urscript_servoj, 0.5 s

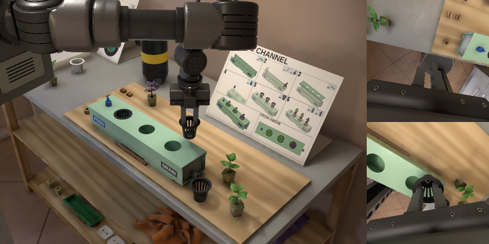R joints 90 57 -115 117 -68 -11 -67, 413 -382 971, 0 0 -100, 58 -82 0, 21. L joints 107 23 -122 125 -61 -1 -2, 419 179 1054, 0 0 -100, -17 -99 0, 13. Torso joints 876. Base. Camera -425 -947 1682, 67 47 -57, 58 -82 0
servoj([1.5764, 0.9954, -2.0126, 2.0423, -1.1786, -0.1940, -1.1758]) # right
rq_move(206) # right
servoj([1.8751, 0.4042, -2.1266, 2.1881, -1.0574, -0.0110, -0.0367]) # left
rq_move(225) # left
set_torso([0.876])
set_base([0.000, 0.000, 0.0000])

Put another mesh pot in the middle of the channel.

servoj([1.5083, 0.6593, -1.9843, 2.1366, -1.2078, -0.2776, -0.7490]) # right
rq_move(202) # right
servoj([1.8720, 0.4025, -2.1276, 2.1869, -1.0565, -0.0142, -0.0364]) # left
set_torso([0.878])
set_base([0.000, 0.000, 0.0005])
